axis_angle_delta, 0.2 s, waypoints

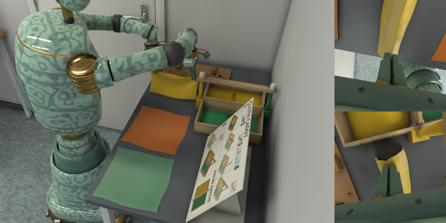R 605 -100 118, 14 -12 -98, -67 -75 0, 2. L 457 33 119, 7 -7 -100, -67 -75 0, 3. Base. Camera -33 -1144 971, 32 68 -66, 90 -43 0

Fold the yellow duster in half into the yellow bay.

right position: 0.5 -0.8 4.7; rotation: -0.16 -0.32 0.93 2.7; gripper: 0.5
left position: -0.1 -1.5 4.7; rotation: -0.09 -0.16 0.98 2.5; gripper: 0.5
